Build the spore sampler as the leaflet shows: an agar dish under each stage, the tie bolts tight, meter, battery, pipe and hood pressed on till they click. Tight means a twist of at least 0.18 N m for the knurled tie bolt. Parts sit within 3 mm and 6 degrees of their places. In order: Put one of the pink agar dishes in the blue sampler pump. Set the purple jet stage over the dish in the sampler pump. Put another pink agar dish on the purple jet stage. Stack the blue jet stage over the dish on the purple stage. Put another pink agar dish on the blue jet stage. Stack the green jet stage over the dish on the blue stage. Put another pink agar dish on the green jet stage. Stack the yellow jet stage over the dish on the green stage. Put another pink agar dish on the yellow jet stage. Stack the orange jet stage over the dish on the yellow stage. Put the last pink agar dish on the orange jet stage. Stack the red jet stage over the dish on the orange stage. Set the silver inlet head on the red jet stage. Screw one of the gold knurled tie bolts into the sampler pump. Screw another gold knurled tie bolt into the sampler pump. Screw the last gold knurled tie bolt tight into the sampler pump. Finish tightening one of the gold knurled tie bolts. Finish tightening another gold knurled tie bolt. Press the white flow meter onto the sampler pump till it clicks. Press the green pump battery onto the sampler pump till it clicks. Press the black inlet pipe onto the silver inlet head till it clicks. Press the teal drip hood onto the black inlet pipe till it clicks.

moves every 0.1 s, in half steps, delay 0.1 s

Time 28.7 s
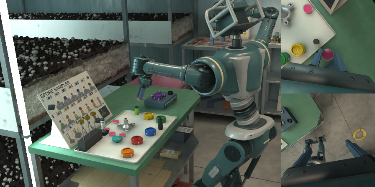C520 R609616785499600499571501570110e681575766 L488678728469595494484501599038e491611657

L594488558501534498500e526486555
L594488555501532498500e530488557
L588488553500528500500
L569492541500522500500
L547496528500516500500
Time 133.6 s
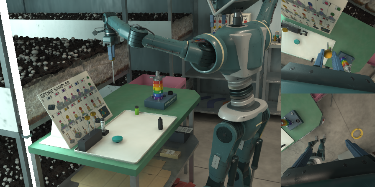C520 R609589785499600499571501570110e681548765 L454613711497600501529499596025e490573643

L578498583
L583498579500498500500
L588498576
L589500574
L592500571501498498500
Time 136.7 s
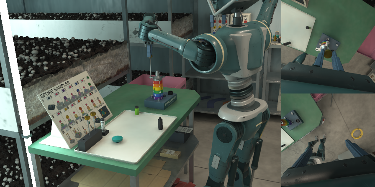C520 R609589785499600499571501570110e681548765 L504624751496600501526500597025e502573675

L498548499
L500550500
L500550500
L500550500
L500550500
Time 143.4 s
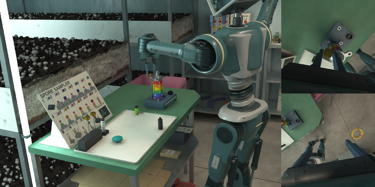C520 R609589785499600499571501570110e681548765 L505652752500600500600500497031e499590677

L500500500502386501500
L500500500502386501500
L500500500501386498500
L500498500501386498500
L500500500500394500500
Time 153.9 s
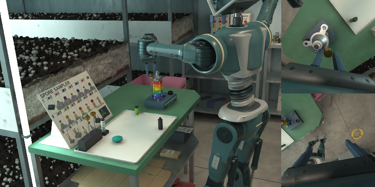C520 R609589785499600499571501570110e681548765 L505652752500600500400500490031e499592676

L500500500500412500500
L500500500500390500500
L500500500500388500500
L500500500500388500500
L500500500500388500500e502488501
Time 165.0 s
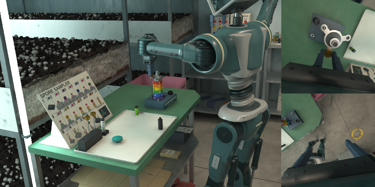C520 R609589785499600499571501570110e681548765 L505652752500600500451500413025e499591676

L500500500498612499500
L500500500499602502506
L500500500499566502500
hold
L500500500500504500500
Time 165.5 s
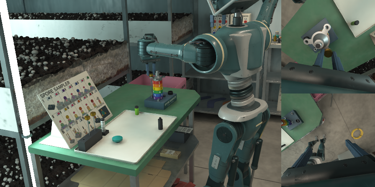C520 R609589785499600499571501570110e681548765 L505652752500600500402500482025e499592676

hold
hold
hold
hold
L500478500
L500456497
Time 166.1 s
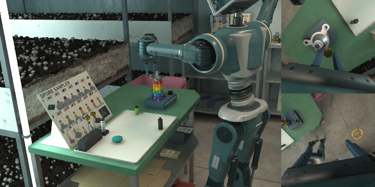C520 R609589785499600499571501570110e681548765 L505652752500600500401500484031e499592676

L495442484501492498500
L486444465500484497500
L473466440498474499500
L465492419500468500500
L458510406500462500500e462494404
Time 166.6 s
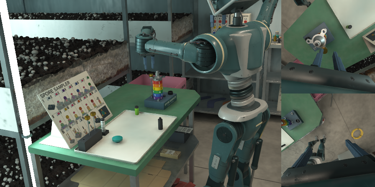C520 R609589785499600499571501570110e681548765 L502640745500600500404500474031e495587669

L456514402500462500503e467500403
L457514408498462499500e475508409
L461514416498462499500e483508415
L458514416498460499500e489506417
L455512414500460500500e493508415
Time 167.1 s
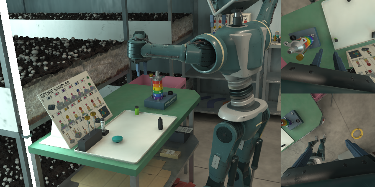C520 R609589785499600499571501570110e681548765 L491643720500600500418500442034e487588645

L451514411500460500500e499508412
L451514411498462499500
L450514413498462499500
L449514414498460499503
L447514413500460500500
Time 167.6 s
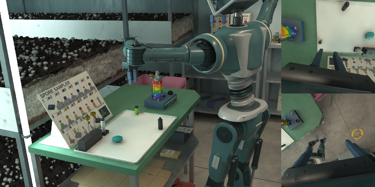C520 R609589785499600499571501570110e681548765 L478647697501600500444501417034e487590622

L446514412500460500500
L443512415500460500500
L442512417499462502500
L442514417497462500500
L442514417498460499500
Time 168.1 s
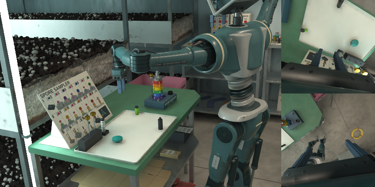C520 R609589785499600499571501570110e681548765 L463650675500600501478501402037e492593604

L440514420500460500500
L438514419500460500500
L437514420500462500500
L434512421499462502503
L434512421499460502500
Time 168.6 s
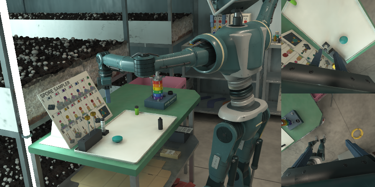C520 R609589785499600499571501570110e681548765 L447654653501600501514500401037e496595596

L433514423500460500500
Re501500498 L435514426500462500500e494496511
L440512433499466502500
L450508447499472502500
L466506462500480500500
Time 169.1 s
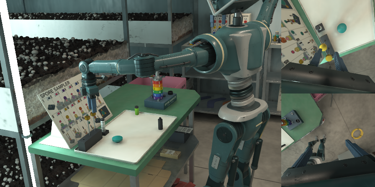C520 R609589785499600500571501570110e681548765 L432657635501600501545500411040e496595597

L483502482
L495500494499498502500
hold
hold
hold
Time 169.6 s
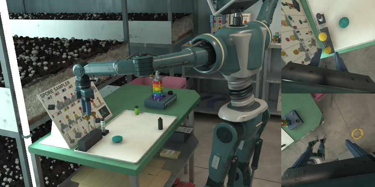C520 R609589785499600499571501570110e681548765 L425658628500600500555500417040e495595599

L499512502500500500494
L499524504
L499530504500500500494
L499526502
L500516500
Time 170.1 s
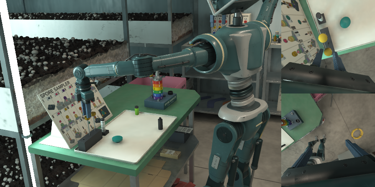C520 R609589785499600499571501570110e681548765 L425662629500600500555500417033e494596600

hold
hold
L498500499499500502494
hold
L500500500500500500494
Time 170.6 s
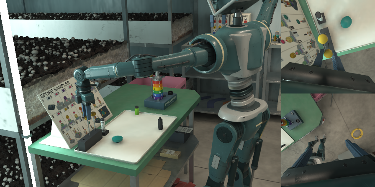C520 R609589785499600499571501570110e681548765 L425664629500600500555500417027e494597600

hold
hold
hold
L500480500500500500494
L500458500
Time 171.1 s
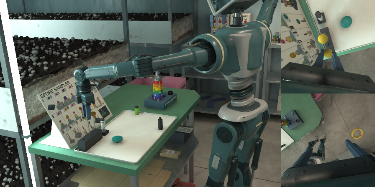C520 R609589785499600499571501570110e681548765 L425664629500600500555500417025e494597600

L502434501
L502416501
L503402500
L504400498500492500500
L507422498500460500500
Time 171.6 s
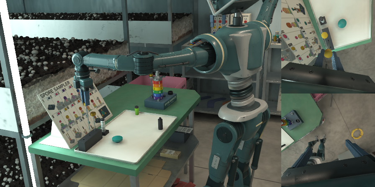C520 R609589785499600499571501570110e681548765 L425643629500600500555500417025e495593599

L507448498501424498500
L504460498501402498500
L504462498500396500500e503482500
L507460498498394499500e503484500
L510456497500394500500
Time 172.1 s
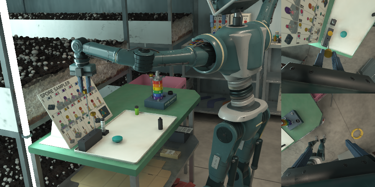C520 R609589785499600499571501570110e681548765 L427629628500600500597500477025e495589599

L508456496501396498500
L508456496501396498500
L508458496498398499500
L507460498498406499500
L507468498500426500500
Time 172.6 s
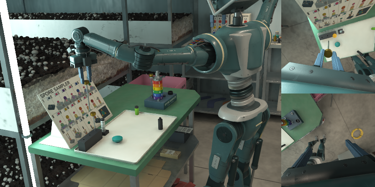C520 R609589785499600499571501570110e681548765 L429618627500600500576500565025e495587599

L504478498500450500500
L503490500500474500500
hold
L500500500
hold
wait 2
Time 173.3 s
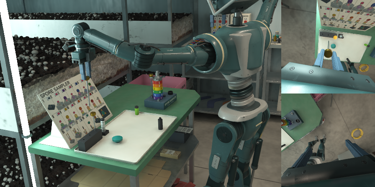C520 R609589785499600499571501570110e681548765 L430614627500600500552500586025e495585600

L512500517500516500500
L526500535500534500500
L544498555499556502500
L556496572499574502500
L563498582500584500500e502496497
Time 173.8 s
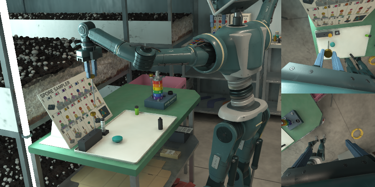C520 R609589785499600499571501570110e681548765 L436614635499600499575501566025e496587598

L565498586498588499500
L569498589498590499500
L569498589500590500500
L569498589500590500500
L567498587500588500500
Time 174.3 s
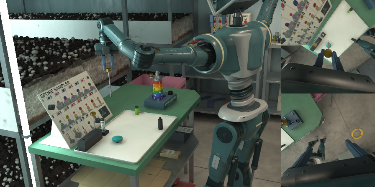C520 R609589785499600499571501570110e681548765 L454614658498600499600502491025e495586599

L567498590500588500500
L567498590498590499500e485484544
L567498590500590500500e484480551
L567498587500588500500e485482556
L567498587500588500500e486484562
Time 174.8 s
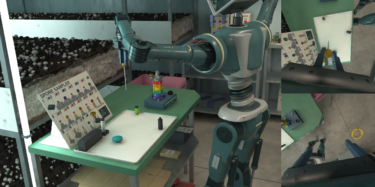C520 R609589785499600500571501570110e681548765 L472614681498600500562501421025e491582610

L567498587500590500500e488484566
L569498589500588500500
L569500589500588500500
L569500589500590500500
L567498587501590498500
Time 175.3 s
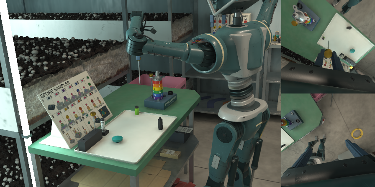C520 R609589785499600500571501570110e681548765 L490614705498600501484500401025e488578629

L565498586501588498500
L565498586502588501500e514490588
L565500584502586501500e520488587
L561498578500578500500
L547498560500562500500
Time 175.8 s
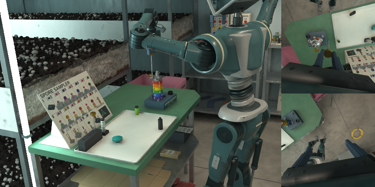C520 R609589785499600499571501570110e681548765 L508613727500600502418501442025e491576652

L532500541502542501500
L516500519503522500500
hold
hold
hold
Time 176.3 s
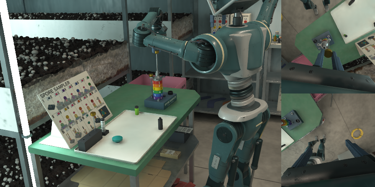C520 R609589785499600500571501570110e681548765 L514613735501600503406501466025e494576662

hold
L498512499498500499500
L498524499
L498526499498500499500
L497516500
L499512502
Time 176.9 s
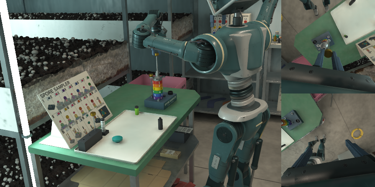C520 R609589785499600499571501570110e681548765 L514617734501600502406502466025e493578662

L499512502
L499512502
L499512502
L500512500
L500512500
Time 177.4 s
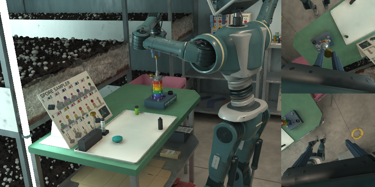C520 R609589785499600499571501570110e681548765 L513620735502600502406502466025e493580662

hold
L500502500
hold
hold
L503516500
L504534501
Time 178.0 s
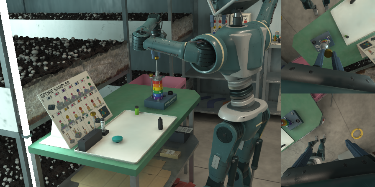C520 R609589785499600499571501570110e681548765 L513622735501600502406502466025e493581662

L503546502497500500500
L503546502
L502550501
L500550500
L500552500
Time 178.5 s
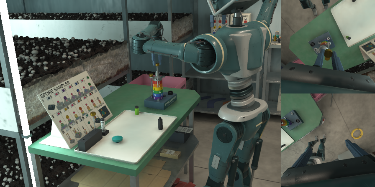C520 R609589785499600499571501570110e681548765 L514633735501600500406501466025e492586663

L500550500
L500546500
L500540500
L500524500
hold
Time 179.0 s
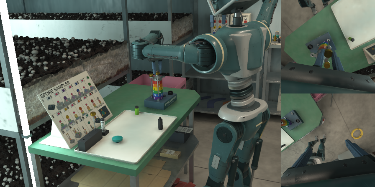C520 R609589785499600499571501570110e681548765 L514646735501600500406501466025e492592662

hold
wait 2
L500508500
L502516501
L502518501500504500500
L502512501502510501500
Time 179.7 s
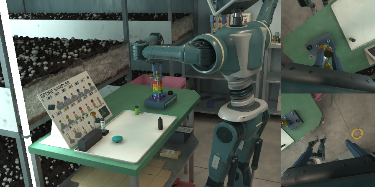C520 R609589785499600499571501570110e681548765 L514649735501600500406501466025e492594663

L500510500502518501500
L501510498503524500500
L501508498501524498500
L500506500500518500500
L500506500500510500500
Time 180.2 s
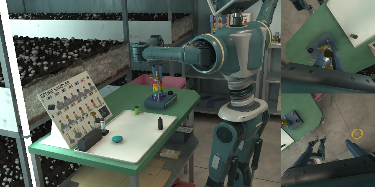C520 R609589785499600499571501570110e681548765 L514651735501600502402502482025e491595662

hold
hold
L501504498497500500508
L501504498494500501510
L501504498494500501507
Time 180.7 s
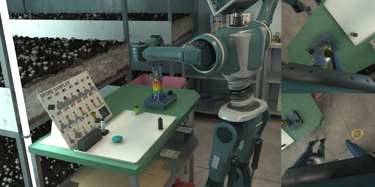C520 R609589785499600499571501570110e681548765 L514651735501600501401501487025e491595662

L500500500499492502500
L500498500500454500500e500494497
L500498500500412500500
L500500500500390500500
L500502500500388500500
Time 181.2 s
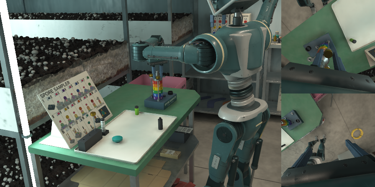C520 R609589785499600500571501570110e681548765 L514652735501600499410501456032e492594663

L498500499500386500500
L498500499500386500500e500492497
L500500500500386500500
L500500500499388502500
L500498500500388500500
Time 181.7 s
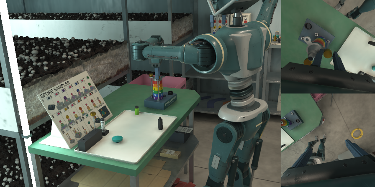C520 R609589785499600499571501570110e681548765 L514652735501600500492500400032e492594663

L500500500500388500500
L500500500500386500500
L500500500500386500500
L500500500500386500500
L500500500500388500500
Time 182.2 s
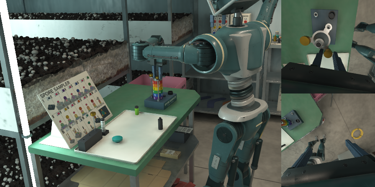C520 R609589785499600499571501570110e681548765 L514652735501600500581499442032e492594663

L500500500498388499500e500494500
L500500500498388499500
L500500500499386502500
L500502500499386502500
L500500500500386500500
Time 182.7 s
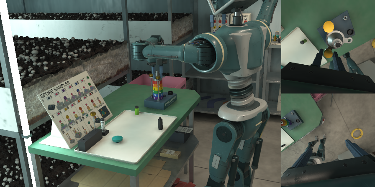C520 R609589785499600499571501570110e681547765 L514652735501600499592500539032e492593663

L500500500500388500500
L500500500500386500500e502492504
L502500501500386500500
L500498500500386500500
L500498500500386500500
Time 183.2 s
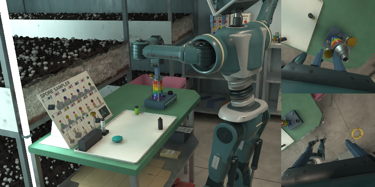C520 R609589785499600499571501570110e681548765 L514652735501600500523500597032e492593663

L500500500497386500500
L500500500497396500500
L500500500500434500500
hold
L500500500500496500500
